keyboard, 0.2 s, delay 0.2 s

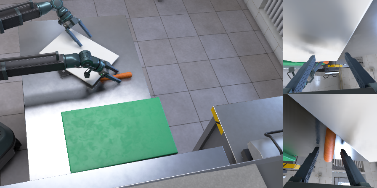R 67 1456 1110, 68 71 18, -25 -1 97, 58. L -122 1430 1321, 68 59 -43, 51 5 86, 80. Camera 1473, 11 82 56, 99 -13 0

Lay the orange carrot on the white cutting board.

R> s1 x52
